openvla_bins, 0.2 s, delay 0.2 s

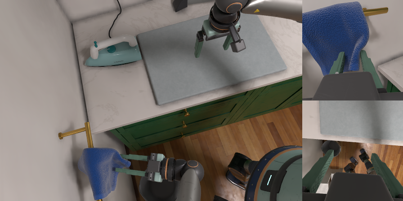R 184 -155 691, 7 28 96, 96 -26 1, 80. L -98 202 730, -97 -5 23, 13 -93 35, 32. Camera 1870, -9 -36 -93

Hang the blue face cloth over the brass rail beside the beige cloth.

128 128 128 128 128 128 255 134 128 128 127 131 127 127
